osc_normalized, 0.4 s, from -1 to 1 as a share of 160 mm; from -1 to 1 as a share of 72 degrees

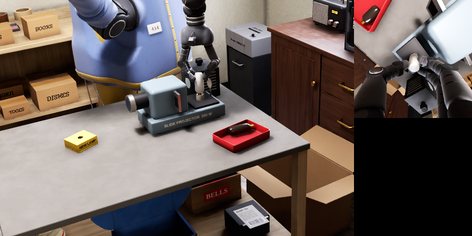R 633 -336 147, 1 0 -100, -91 -41 -1, 19, tips 0 -21 176, 15 20 177, -15 22 177. Camera 1771 -1643 824, -63 65 -43, 74 66 -8

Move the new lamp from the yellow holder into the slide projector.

[-0.002, -0.012, -0.002, 0.002, 0.001, -0.587, 0.95, 0.000, 0.000, 0.000, 0.000, 0.000, 0.000, 0.000, 0.000, 0.000]
